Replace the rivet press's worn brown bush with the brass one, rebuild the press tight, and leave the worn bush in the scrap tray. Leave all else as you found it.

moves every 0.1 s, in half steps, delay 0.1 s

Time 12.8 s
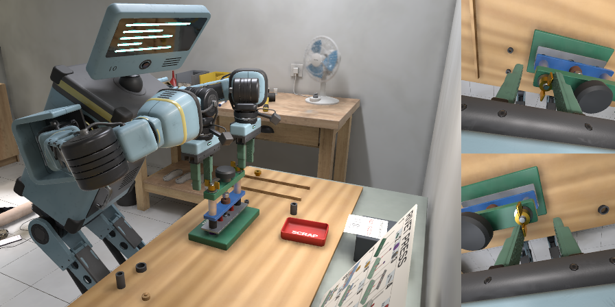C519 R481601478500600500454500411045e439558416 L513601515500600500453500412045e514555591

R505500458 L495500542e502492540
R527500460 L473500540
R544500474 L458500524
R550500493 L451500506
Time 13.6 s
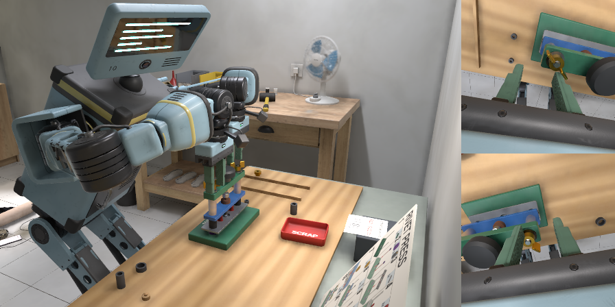C519 R491601474499600500454500411044e440559416 L503601519500600500453501411044e514553596

R460500527 L541500472
R451500512 L549500488
R455500490 L543500511
R470498471 L527498530
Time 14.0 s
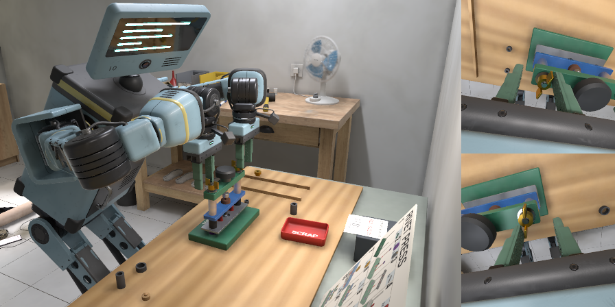C519 R482601479500600500454500411045e440558416 L512601515500600500453500412044e514554591

R494500459 L506498541
R518500457 L483500541
R540500467 L465500532
R550500482 L452500516e498488516
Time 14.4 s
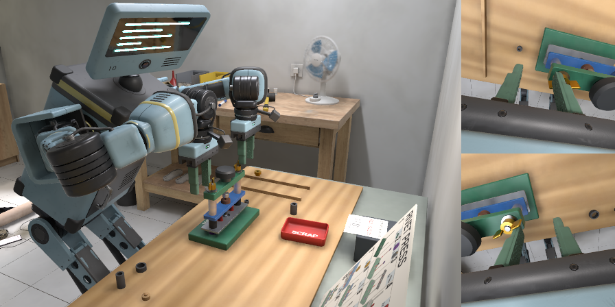C519 R483600471500600500455500411045e434559412 L511601522500600500454500411044e515555599

R544500506 L454500494
R530500527 L465500474
R511500538 L488500461
R489500543e517490515 L509500457
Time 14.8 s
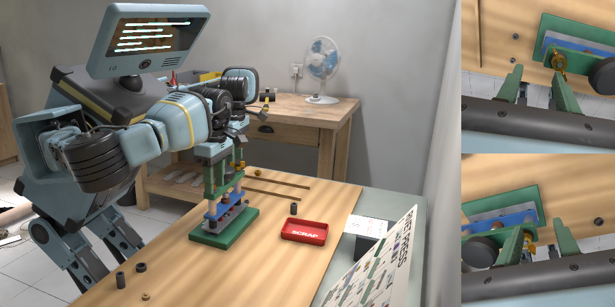C519 R491600473499600500454500411044e439559416 L503601520500600500454500411044e514553598

R468500533e499490502 L532500465
R455498521e488492493 L545498479
R461498506 L538498496
R476500496 L524500504
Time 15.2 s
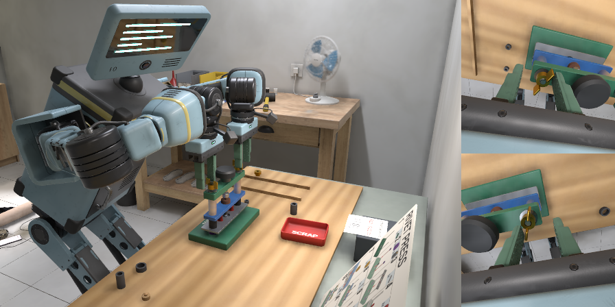C519 R484600479500600500455500411044e440557417 L510600514500600500453500412044e513554591

R494502498 L505502503
R509500505 L492500498
R519506505 L483504493
R523510506 L477510494
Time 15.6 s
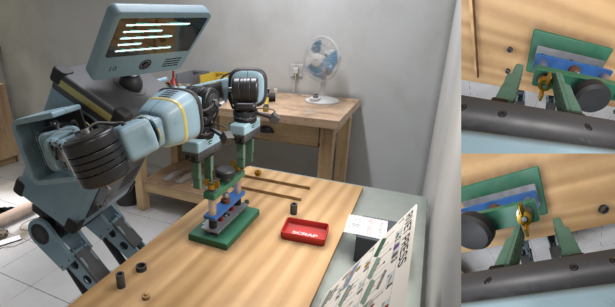C519 R483600479500600500454500411044e439557416 L511601514500600500453500412044e514554591

R526512505 L475514493
R523512506 L477512494
R514508504 L485508496
hold
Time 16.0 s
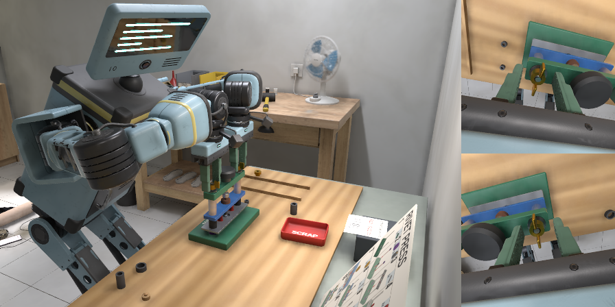C519 R488603481499600500454500411044e443559418 L506603513500600500453500412044e513555590

hold
hold
R500500500500500500460 L500500500500500500460
R500500500500500500460 L500500500500500500460
R500500500500500500466 L500500500500500500463
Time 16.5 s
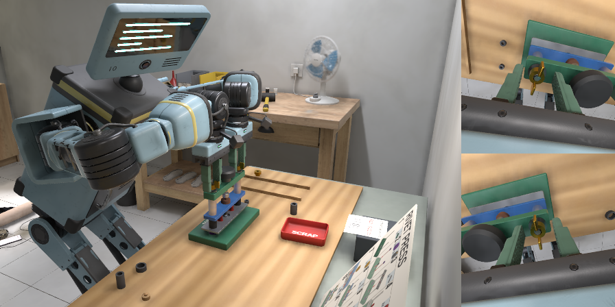C519 R488603481500600500454500411035e443559419 L505603513500600500453500412037e513555590

hold
hold
hold
R500494500 L500494500
R500484500 L500484500
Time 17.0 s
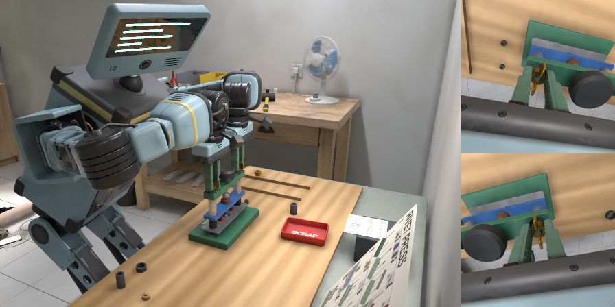C519 R488603481500600500454500411020e443559419 L505603513500600500453500412019e513555590

R500472500 L500472500
R500464500 L500464500
R494470492 L509468506
R488484476 L524482517
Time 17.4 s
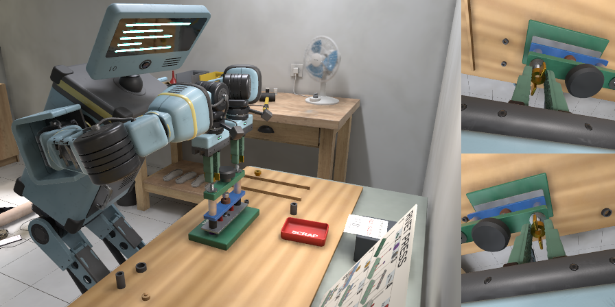C519 R488597480500600500454500411020e443557419 L506597513500600500453500412019e513552589

R479502455 L546502529
R469520436 L566518540
R462538426e426526451 L576536549e510522548
R460556423e419530454 L578552550e509524546
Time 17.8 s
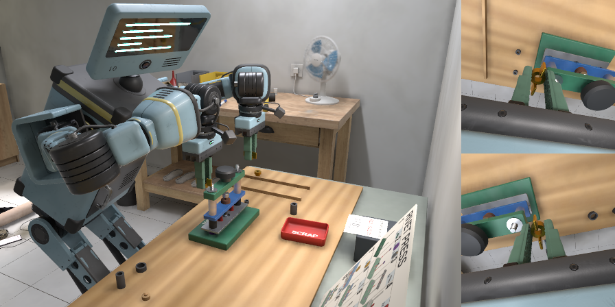C519 R483599469500600500454500411020e435558413 L517599520500600500453500412019e514554595

R468574435 L565570542
R479592455 L546590529
R488604474 L527604515
R495606488 L511610505
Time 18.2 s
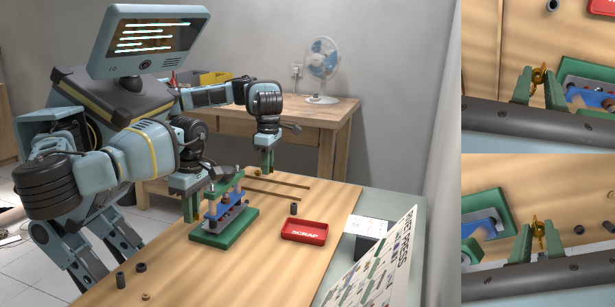C519 R476617457500600500454500411020e420567405 L530616528500600500453500412019e516562604

R499596498 L502600501
R500580500e500524500 L500582500
R500558500e500514500 L500560500
R500536500e498516499 L500540500
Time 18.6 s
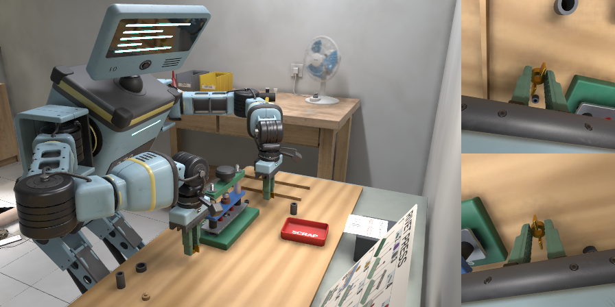C519 R476636456499600500455500411020e419575404 L530636529500600500453500412019e517573604

R500524500e498514499 L498526499
R500518500e500506500 L500518500
R500512500 L500512500
hold
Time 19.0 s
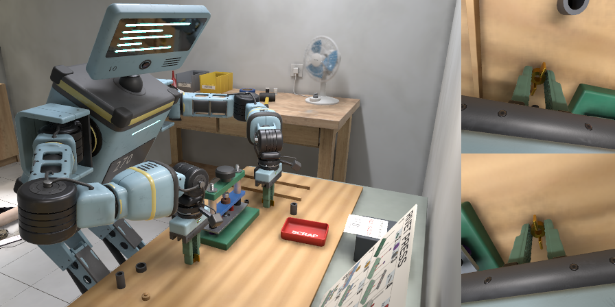C519 R476642456500600500455500411020e419578404 L530642528500600500453500412019e517577604

R502502501
L500500500
hold
R500500500
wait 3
R500500500500500500524 L500500500500500500525
hold
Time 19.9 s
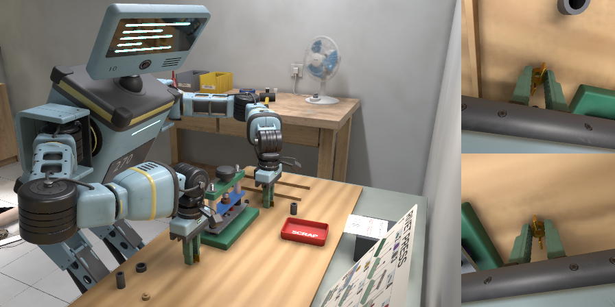C519 R476642456500600500455500411020e419578405 L530642528500600500453500412019e517577604

hold
hold
R500496500 L500496500
R500488500 L500486500
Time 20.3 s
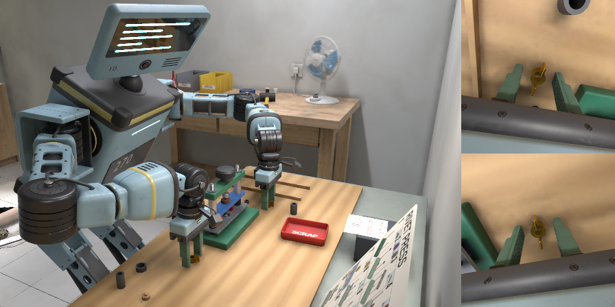C519 R476642456500600500455500411044e419578404 L530642528500600500453500412044e517577604

R502472501 L499474502
R500448500 L499468502500498500500
R499426502 L500464500500494500500
R499408502 L500460500500484500500
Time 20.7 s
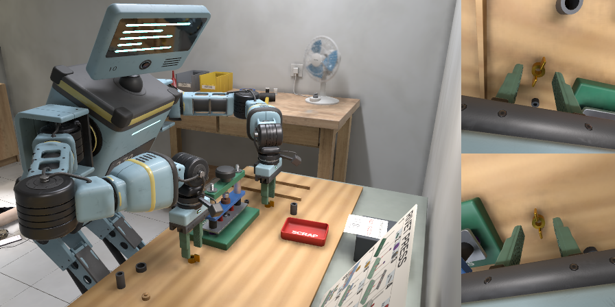C519 R476633456500600500454500411044e419576404 L530636529500600500454500411044e517575605

R499396502e500452500 L500450500500470500500
R500392500 L500430500500454500500
R500398500500500500500 L497414497500444500500
R498414499 L491410494499440502500
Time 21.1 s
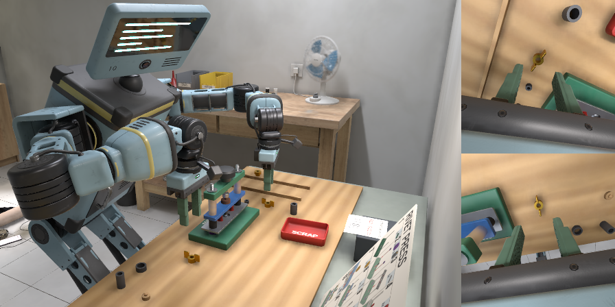C519 R476610456500600500454500411044e419566405 L530623529500600500480500402044e517569605

R498432499500498500500 L483416487499438502500
R500454500e503486503 L471428476500436500500e494452478
R500474500e501486502 L456438463500436500500
R500490500 L442450453500436500500
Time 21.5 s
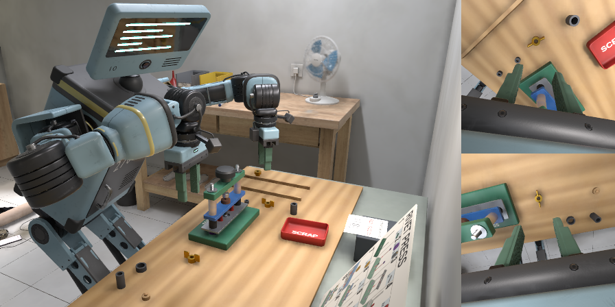C519 R476597456500600500455500411044e420561406 L525606525500600500528500404044e515559602

L434458445500436500500
L431464442499436502500
L432466445498438501500
L439474451500446500500
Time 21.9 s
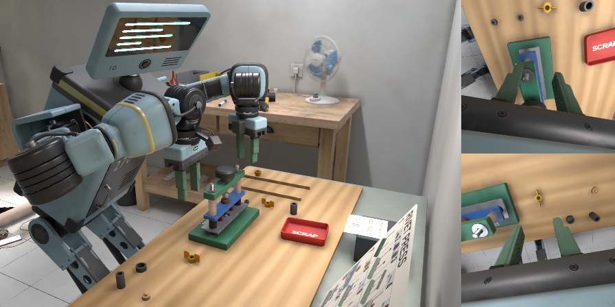C519 R476596456500600500455500411044e420560406 L511596513500600500569500428044e513550591

L452482462500456500500
L469490475500468500500
L485498486499480502500
L495500495
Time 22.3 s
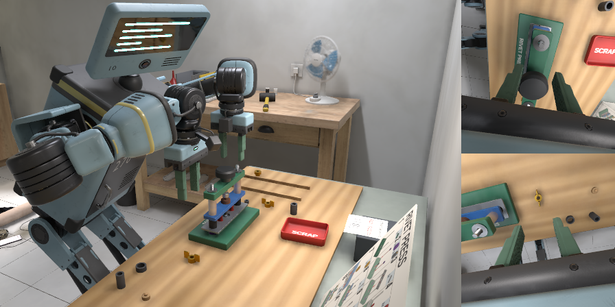C519 R476596456500600500455500411044e420560406 L501593506500600501588500452044e509546582

hold
hold
L500510500498500499512
L500522500
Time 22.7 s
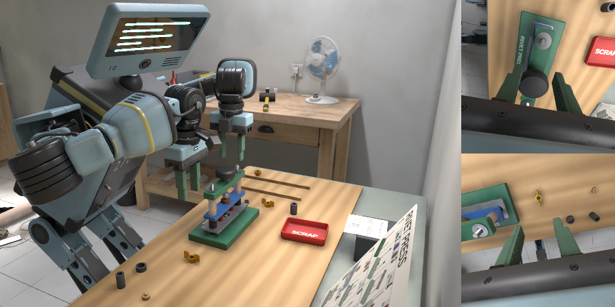C519 R476596456500600500455500411044e420560406 L501593505500600500589500454044e509546582

L500538500e504512501
L500552500
L500558500
L502554501
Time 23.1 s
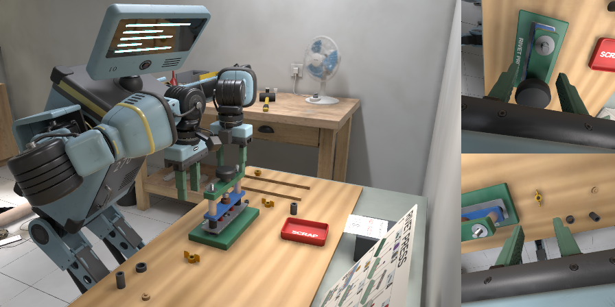C519 R476596456500600500455500411044e420560406 L501602505500600500589500454056e510549582

L500542500
R500500500 L500526500
L500512500
hold
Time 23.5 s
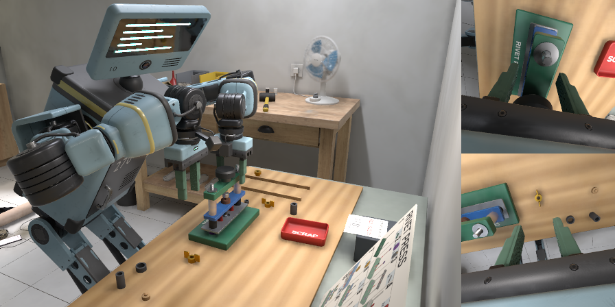C519 R476596456500600500455500411044e420560406 L501610505500600500589500454056e512554582

hold
R500500500500500500493 L500500500501500498460
L500500500501500498460
L498500499500500500460
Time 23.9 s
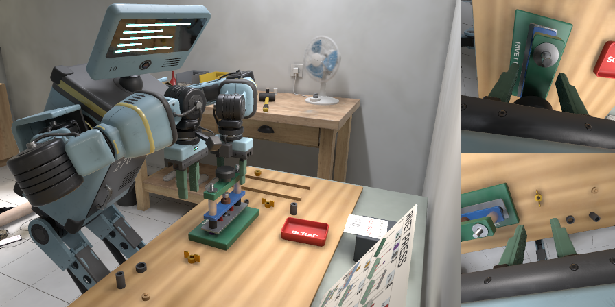C519 R476596456500600500455500411037e420560406 L501610505500600500589499454048e512554582

L500500500500500500460
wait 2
L500498500
L500488500
L500474500
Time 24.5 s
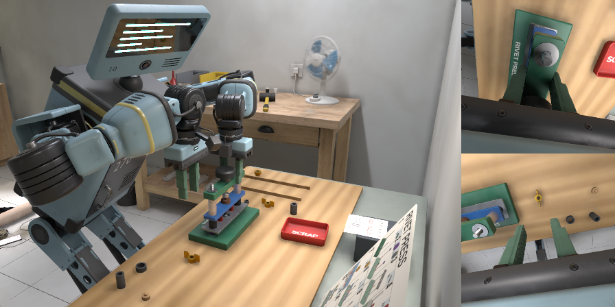C519 R476596456500600500455500411037e420560406 L501610505500600500589499454034e512554582

L498454499
L498440499498500501500
L500434500
R501500502 L501438502
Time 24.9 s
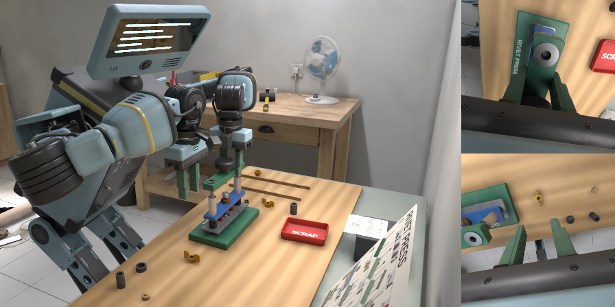C519 R476596456500600500455500411037e420560406 L501602505500600500589500454034e510550582

R505500512500498500500 L509454519
R512500524500496500500 L521470539
R524498548500490500500 L534490565e511496567
R537498572500484500500 L544504582e513504582
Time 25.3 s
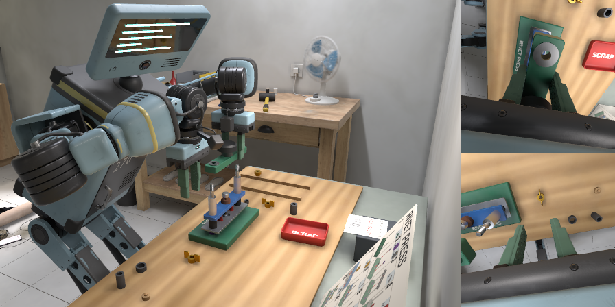C519 R477596459500600500457500410037e423560407 L503592509500600500589500454034e510546586

R546498591500480500500 L548512591e512514594
R550498600500478500500 L549514594e508520595
R551502605500476500500 L549512594e502522594
R549508602500476500500 L549512594e496518586
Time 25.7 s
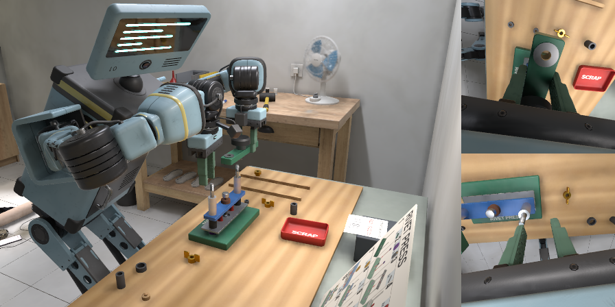C519 R487596477500600500470500405037e441557417 L514595529500600499589500454034e513548606

R542524584500476500500 L550512592e490516584
R530540560501478498500 L550514592
R516542533501484498500 L548516591
R505530512500490500500 L548518591
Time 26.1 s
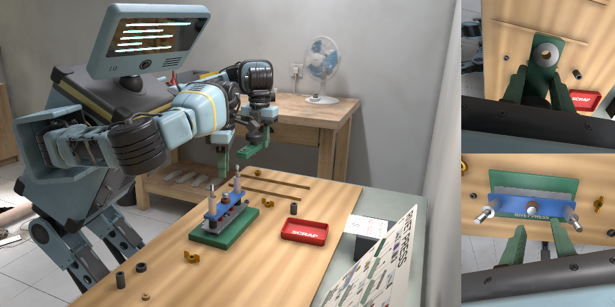C519 R496601496500600500488500401037e456558431 L525598549500600499589500453034e511553625

R501516502 L544534584
L539554572
L528576551e488534536
L515592529e494534523
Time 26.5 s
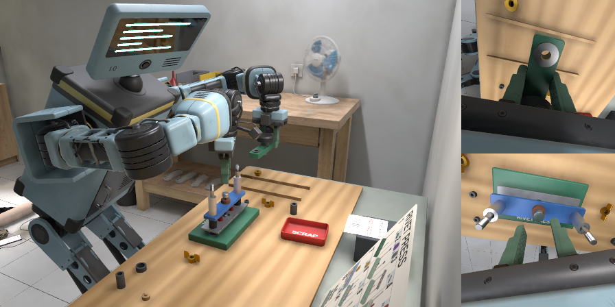C519 R497605498500600500492500400037e457560432 L535607568500600499589500453034e507560640

L506596510e500538508
Re498496499 L501592502e501538504
L501568498e502526499
L499548498
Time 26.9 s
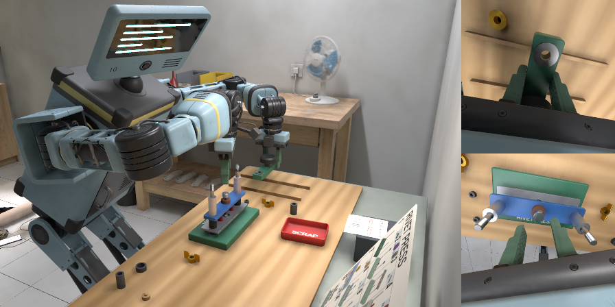C519 R497605498500600500492500400037e457560432 L538628572500600500589500454034e507568643

L498532499
L500520500
L500516500
L498514499
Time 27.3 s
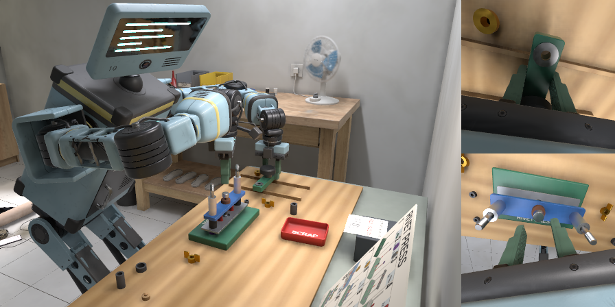C519 R497605498500600500492500400037e457559432 L538637572500600500589500454034e507572642

hold
hold
hold
L501500498500500500518
hold
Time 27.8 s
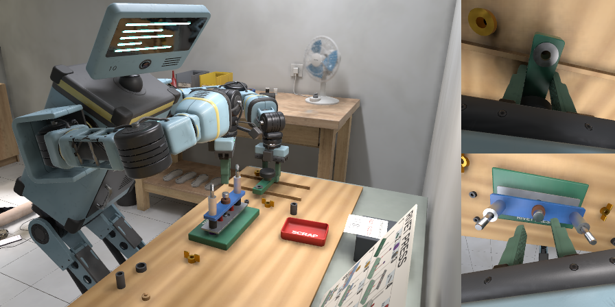C519 R497605498500600500492500400037e457559432 L537639572500600500589500454034e507573642

hold
hold
L499500502
L499488502
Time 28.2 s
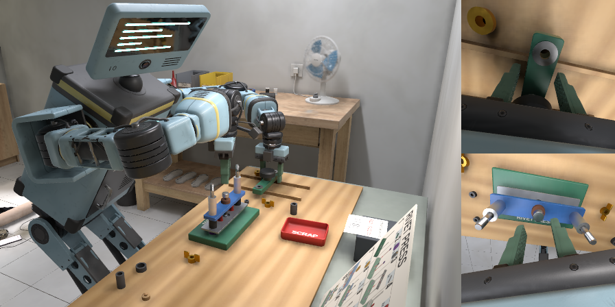C519 R497605498500600500492500400037e457559432 L538639572500600500589500453052e507573642

L500476500
L498470499
L498464499496500501500
L499452498488500507500
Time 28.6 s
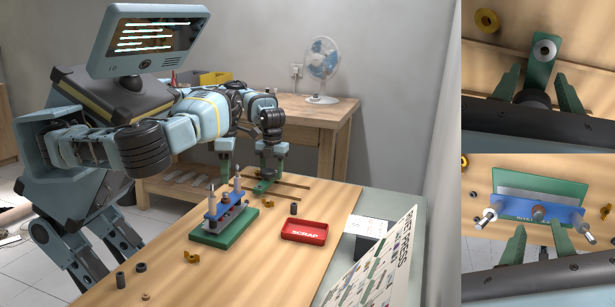C519 R497605498500600500492500400037e457559432 L537635572500600500589500453052e507571643

L498442493480500511500
L491430485471500515500
L484424473464502519500e486486521
L471438447457502522500
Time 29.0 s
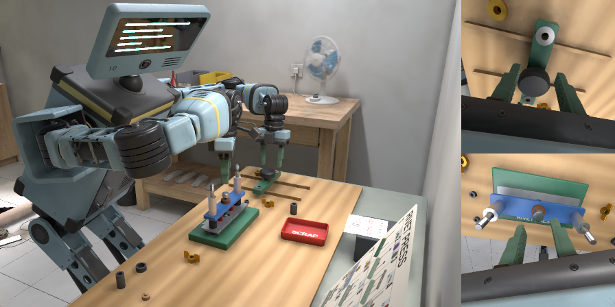C519 R497605498500600500492500400037e457559432 L536622570492599485589500454052e504569647

L456458418453500523500
L446482399454500525500
L443496389455500523500
L441502389455500523500e514538477
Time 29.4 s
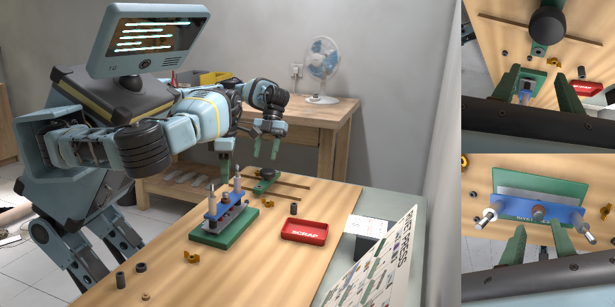C519 R497605498500600500492500400037e457559432 L528612554476585454589500453052e504571647

L442500393457500522500
L447500405462500519500
L457500420467500516500
L471502447476500512500
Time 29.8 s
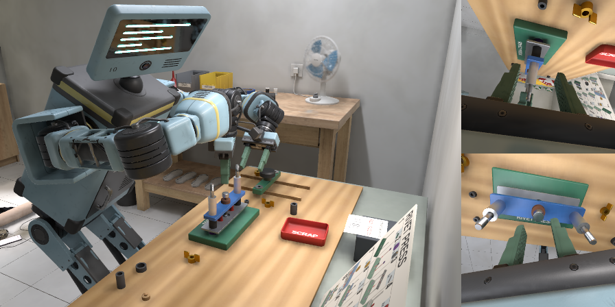C519 R497605498500600500492500400037e457560432 L515612531464562430589500454052e507580641

L482500468486500507500
L491500485493500502500
hold
hold
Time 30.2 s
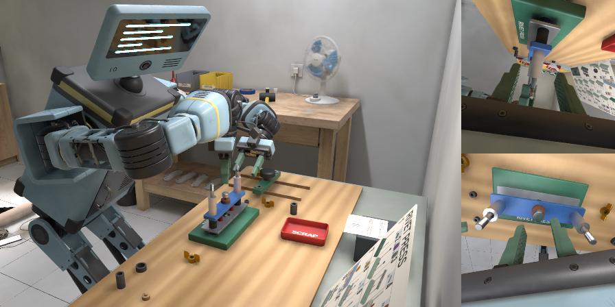C519 R497605498500600500492500400037e457560432 L510612522460550423589500454052e508586638

R500510500 L496508493500500500477
R500524500 L489516480
R501544498 L482520466500502500500
R501560498501500498500 L478522457e514504464
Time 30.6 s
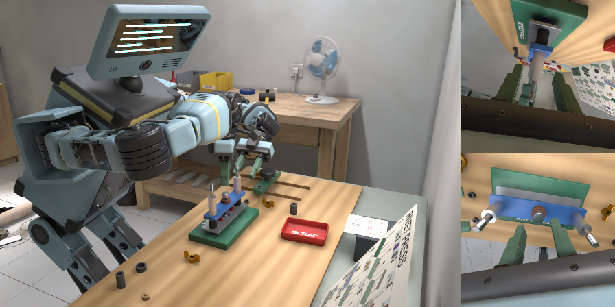C519 R497608498500600500492500400037e457561432 L509613521460550423589499454037e509587637

R501558498 L476520452e515500460
R500546500 L476514450500500500500
R500532500 L476514456
R500522500 L482514466
